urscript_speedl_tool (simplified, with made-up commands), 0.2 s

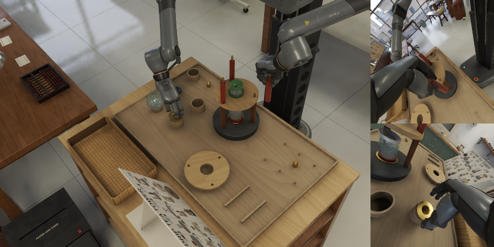R -139 1073 1013, 0 100 -2, 36 -2 -93, 71, tips 17 3 124, 28 91 125, 6 90 125, -13 40 67. L 214 878 929, 1 100 -1, 58 -1 -81, 11, tips 17 -33 123, 25 -61 124, 6 -60 124, -14 -43 56. Base. Camera 1173, -7 75 65, 100 9 0

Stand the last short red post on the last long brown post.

right: speedl(in_tool([0.000, 0.000, 0.000, 0.00, 0.00, 0.00]), a=5)
right: rq_move(65)
right: set_thumb([0.000, 0.000, 0.000])
right: set_index([0.000, 0.000, 0.000])
right: set_middle([0.000, 0.000, 0.000])
right: set_ring([0.000, 0.000, 0.000])
left: speedl(in_tool([-0.025, -0.171, -0.024, 0.00, 0.00, 0.00]), a=5)
left: rq_move(255)
left: set_thumb([0.000, 0.000, 0.000])
left: set_index([0.000, 0.000, 0.000])
left: set_middle([0.000, 0.000, 0.000])
left: set_ring([0.000, 0.000, 0.000])
set_base([0.000, 0.000, 0.00])
